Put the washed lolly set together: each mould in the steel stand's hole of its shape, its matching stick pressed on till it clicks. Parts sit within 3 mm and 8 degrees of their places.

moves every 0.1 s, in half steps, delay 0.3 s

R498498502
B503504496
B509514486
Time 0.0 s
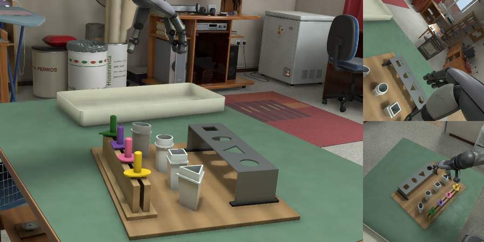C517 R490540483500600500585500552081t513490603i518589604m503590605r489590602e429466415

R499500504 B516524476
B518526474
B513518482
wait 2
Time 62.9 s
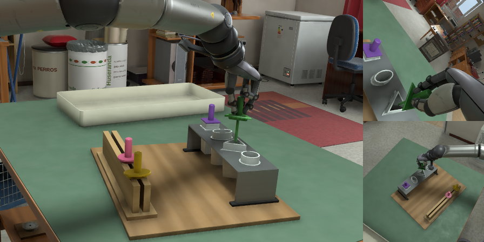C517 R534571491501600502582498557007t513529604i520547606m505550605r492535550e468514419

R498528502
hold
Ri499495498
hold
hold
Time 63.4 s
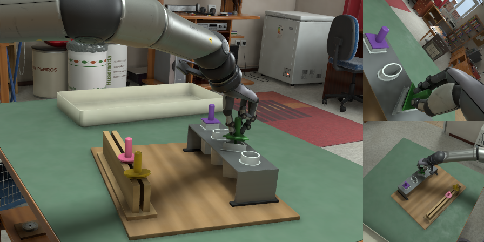C517 R534581491501600505582496557007t513529604i520547606m505550605r492535550e469518418

R498500502
R498504500
R500508500e504512503
R500512500e502512500
R498516502e502514500
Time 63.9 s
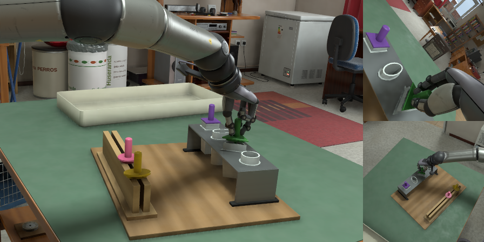C517 R534581491501600505582496557007t512529604i520546605m505550605r492535550e469519418

R498518502
R498518502
R498518502
R498518502
hold
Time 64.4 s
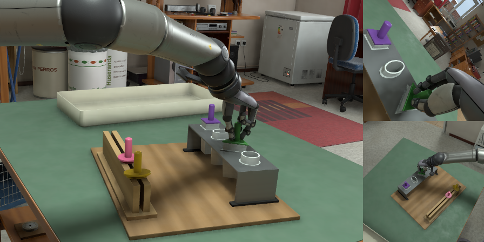C517 R534584491502600505582496557006t512529604i520546605m505550605r492535550e469521418

R500508502
R500498502t502506499i499498499
R500490502
R498484502
hold
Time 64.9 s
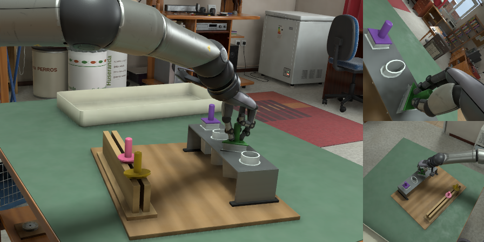C517 R534584491502600505582495557006t512529604i520546605m505550605r492535550e469521418

R498488502
hold
hold
hold
R498502502
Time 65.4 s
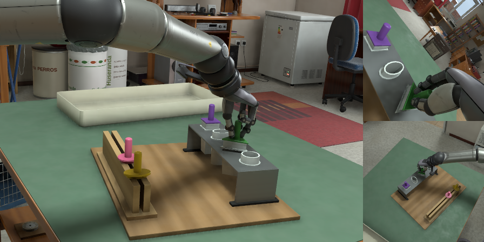C517 R534582491501600505582496557007t513529605i520547605m505550605r492535550e469520418

R498508502t501504499
Rt500501500i500499500m500499500
Rt500499500i500501500m500501500
R498490502t500498500i500502500m500502500
R498472502t500497500i500504500m500504500
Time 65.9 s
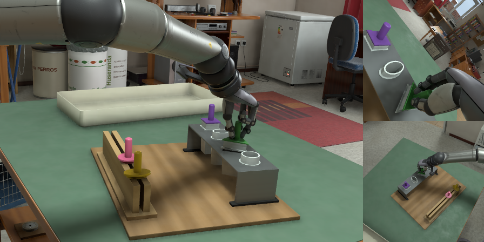C517 R534583491501600505582496557007t513529605i520547605m505550605r492535550e469520418

R494444499t500496500i500505500m500505500
R486424498t500494500i500509500m500505500r500499502e491470480
R456424486498500502500r500499504
R423438474r500499504
R393462463496500501500r500500503
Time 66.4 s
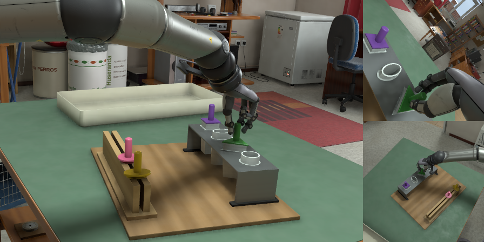C517 R534579491501600505582496557016t512525605i520551605m505555606r492535550e469519418

R377480458r500500502e462472414
R370492456496500501500m501500500e461484414
R367498458e460494418
R367500458496500501500e459498424
R369502458
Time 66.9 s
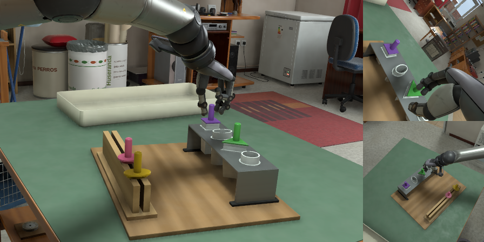C517 R517569484501600503582497557024t512521605i520558605m505558606r492534555e464510406

R379508460496500501500
R391516464
R410526470
R429532477497500504500
R448532485
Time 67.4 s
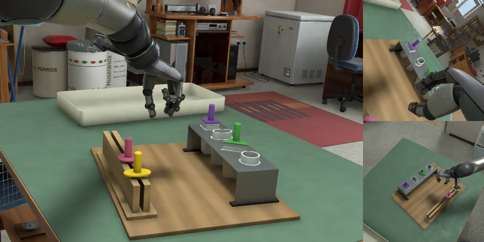C517 R492570476501600501582498557024t512521605i520558605m506558606r492534555e456510391

R465528492
R478518496
hold
hold
hold
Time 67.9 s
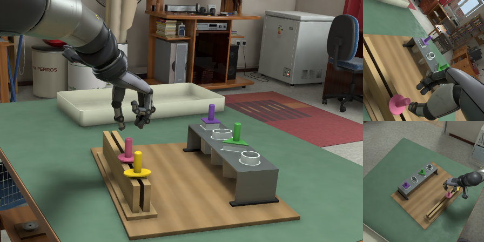C517 R480575471500600500582500557024t512521605i520558605m506558606r492534555e452513385

hold
hold
hold
R500500502
R502502500
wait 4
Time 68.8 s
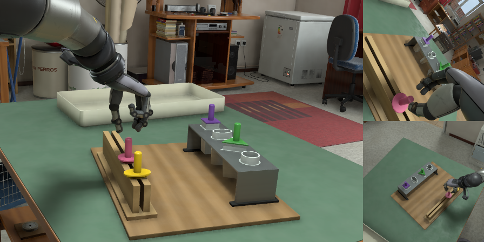C517 R479576471500600500582500557024t512521605i520558605m506558606r492534555e452513384

R497512504
R497526504
R497546504
R500556502t500503500i500497500m500497500
R500554502t501506499i500498500m500497499
R498544500t500503500i500497500m500498500
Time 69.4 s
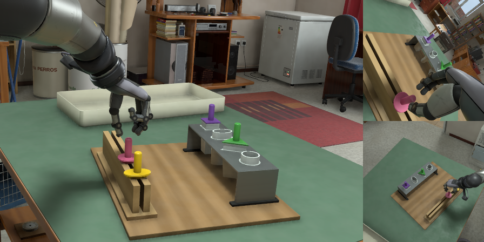C517 R479579471500600500582500557024t512521605i520558605m506558606r492534555e453514385

R498526502i500499500
hold
hold
Rt500505500i500496500m500495500
Rt500506500i500495500m500494500
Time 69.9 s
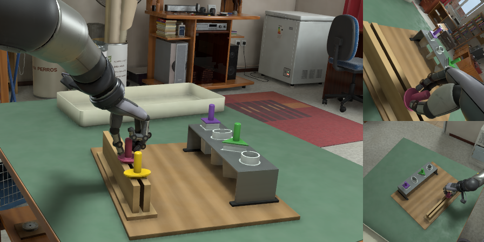C517 R479588471500600500582500557018t513524605i520555605m506555605r492534555e455517387

Rt500506500i500495500m500494500
Ri500494500m500494500
Rt500501499i500494500m500499499
Ri500494500
Rt500507498i500498499m499496498
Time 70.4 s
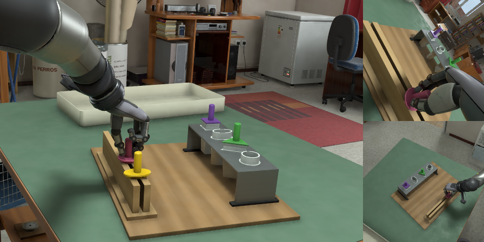C517 R479588471500600500582500557010t513528605i520550606m506551606r492534555e455518387

Rt501510498m499494499r500500498
R500496502t501509498
R500482502r500500497
R500460502t500507498i499497499e490492490
R500428502r500501498
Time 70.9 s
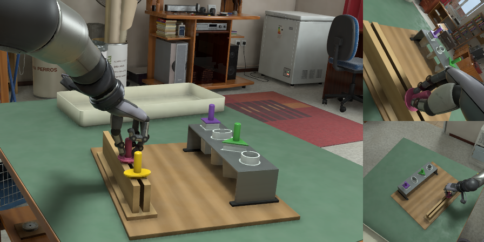C517 R479588471500600500582500557007t513529605i520547606m505550606r492534554e455518387

R506402501
R530394503
R560400505
R594430507
R621460507t499507498r500500499
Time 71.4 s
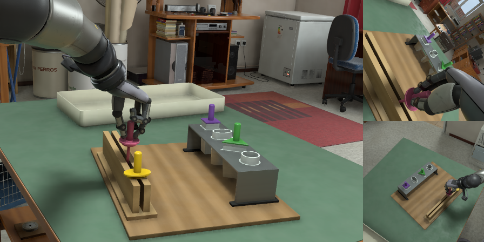C517 R480577471500600500582500557007t513529605i520547605m505549607r492535551e453515385

R635484508m500495497e529494540
R641494507t499508498e536502547
R641498507
R639500506r500500499
R631500505
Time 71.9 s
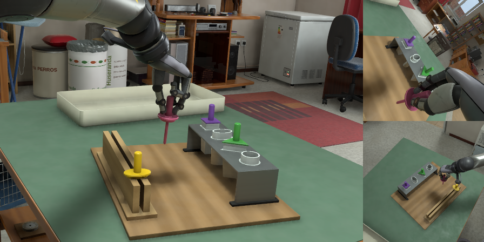C517 R501566472499600500582501557007t513529605i520547605m505549606r492535550e454509388

R621500505
R603502504
R586504505
R566504504
R548504504e516522533
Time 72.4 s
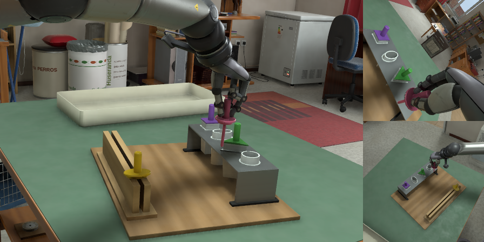C517 R528566473499600500582501557007t513529605i520547605m505550606r492535549e462510400

R528502503
R512500502500500498500
hold
hold
hold
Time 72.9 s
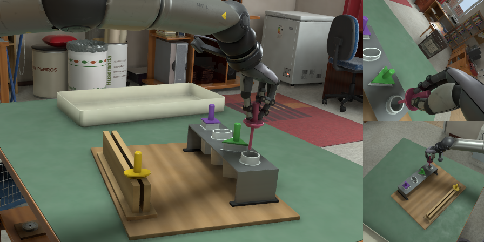C517 R539567474499600500582501557007t513529605i520547605m505550606r492535549e466514409

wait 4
R496516501498500498500
R494536501496500497500
R494556501496500497500
R494564501496500497500
R496558501
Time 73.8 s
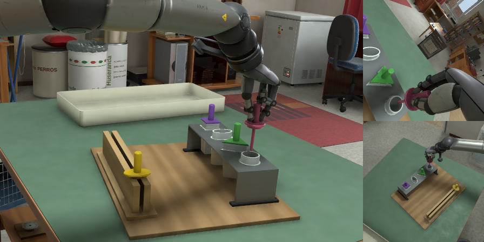C517 R540568474500600500582500557007t513529605i520547605m505550606r492535549e466514410

R496546501
R498526502
hold
hold
hold
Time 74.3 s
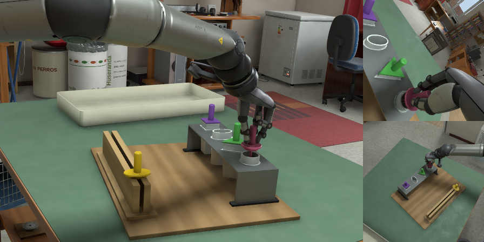C517 R539580474502600498582500557007t513529605i520547605m505550606r492535549e467517410

hold
R498502502
R498506502
R498510502
R498512502
R498516502
R498520500
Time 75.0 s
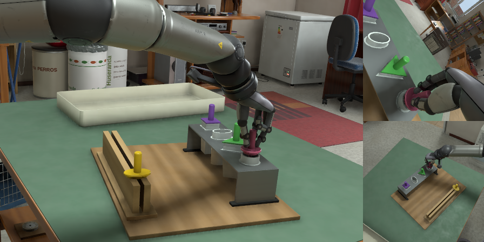C517 R539581474502600498582500557007t513529605i520547605m505550606r492535549e467518411

R498520500
R498522500
Re500514498
hold
R498508500
